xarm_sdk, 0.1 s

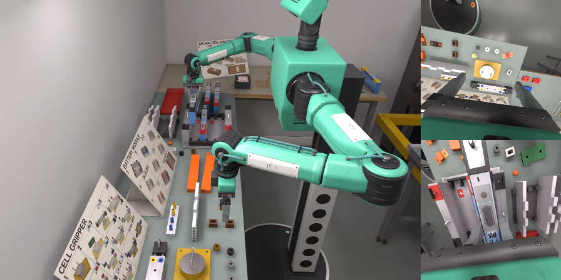R 516 -422 256, -1 -1 -100, 100 1 -1, 32. L 354 503 353, 0 0 -100, 0 100 0, 110. Base. Camera 388 1228 1056, 2 -84 -55, -100 -3 1
right.set_servo_cartesian([515.8, -421.6, 255.9, -179.4, 0.5, 90.4])
right.set_gripper_position(247)
left.set_servo_cartesian([354.4, 502.9, 352.6, -179.9, 0.1, 180.0])
left.set_gripper_position(850)
base.move(0.0, 0.0, 0.0)

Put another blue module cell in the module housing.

right.set_servo_cartesian([511.0, -463.1, 242.9, -179.4, 1.0, 89.9])
right.set_gripper_position(169)
left.set_servo_cartesian([353.3, 503.0, 352.8, -179.9, 0.1, 180.0])
